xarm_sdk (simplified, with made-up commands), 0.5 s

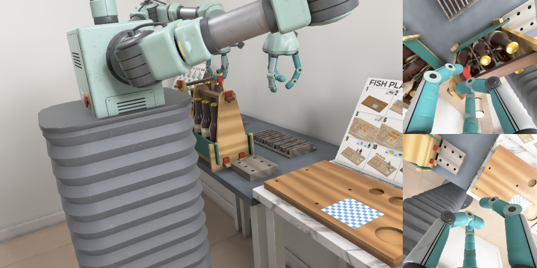R 433 -165 352, 1 18 -98, -1 -98 -18, 32, tips 0 17 121, 24 14 147, -24 14 147. L 493 273 327, 0 2 -100, -1 -100 -2, 25, tips 0 -17 122, 20 -11 149, -19 -10 148. Base. Camera -157 -912 538, 39 87 -31, 89 -44 -11
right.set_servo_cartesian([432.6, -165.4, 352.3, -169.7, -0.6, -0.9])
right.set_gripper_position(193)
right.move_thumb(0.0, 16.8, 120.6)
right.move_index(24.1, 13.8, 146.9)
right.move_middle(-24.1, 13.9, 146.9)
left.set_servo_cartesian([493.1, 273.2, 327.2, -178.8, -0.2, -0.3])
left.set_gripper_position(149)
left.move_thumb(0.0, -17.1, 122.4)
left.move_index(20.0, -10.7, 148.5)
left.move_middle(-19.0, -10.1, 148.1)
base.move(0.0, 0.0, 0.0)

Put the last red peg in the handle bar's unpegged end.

right.set_servo_cartesian([432.3, -164.8, 352.5, -169.7, -0.6, -0.9])
right.set_gripper_position(188)
right.move_thumb(0.0, 15.6, 119.8)
right.move_index(23.6, 13.4, 147.2)
right.move_middle(-24.2, 14.1, 146.9)
left.set_servo_cartesian([436.3, 363.5, 347.4, -180.7, 0.1, -0.3])
left.set_gripper_position(60)
left.move_thumb(0.0, -17.0, 122.5)
left.move_index(17.1, -10.1, 147.7)
left.move_middle(-16.1, -9.7, 147.3)
base.move(-0.1, -0.1, 0.0)
